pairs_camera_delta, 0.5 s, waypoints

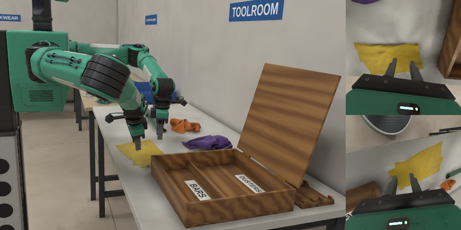R -143 113 1308, 0 76 65, -33 -61 72, 35. L -57 82 1389, -10 93 35, 12 36 -93, 37. Base. Camera 1378, 4 -97 -24

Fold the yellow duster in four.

R: position x=+2 y=-10 z=-1 rotation rx=-2.5 ry=-11.5 rz=-5.6 | L: position x=-20 y=-38 z=+48 rotation rx=-5.3 ry=+8.8 rz=+0.2 grip=+2 | base forward=+0 left=+0 turn_left=+0.0
